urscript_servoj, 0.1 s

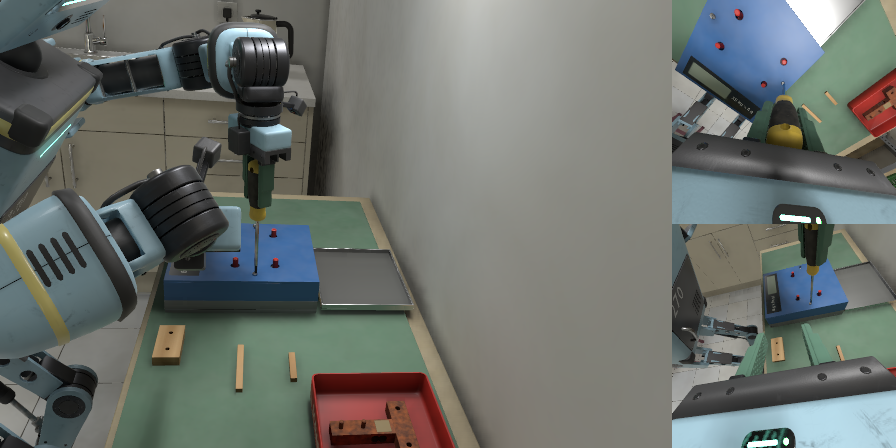R joints 100 81 -55 116 -41 72 -58, 414 -264 1040, 1 82 -57, 100 0 2, 48. L joints 135 -4 -83 70 -79 100 -74, 494 -88 1030, 1 0 -100, 50 -87 1, 33. Torso joints 359. Base. Camera 468 -926 1393, 17 88 -43, 99 -14 9
servoj([1.7431, 1.4150, -0.9587, 2.0212, -0.7183, 1.2535, -1.0104]) # right
rq_move(143) # right
servoj([2.3603, -0.0750, -1.4509, 1.2182, -1.3745, 1.7447, -1.2924]) # left
rq_move(179) # left
set_torso([0.359])
set_base([0.000, 0.000, 0.0000])

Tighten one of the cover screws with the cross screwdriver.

servoj([1.7419, 1.4150, -0.9596, 2.0217, -0.7189, 1.2524, -1.0112]) # right
servoj([2.3802, -0.0727, -1.4827, 1.2158, -1.3462, 1.7193, -0.7972]) # left
rq_move(254) # left
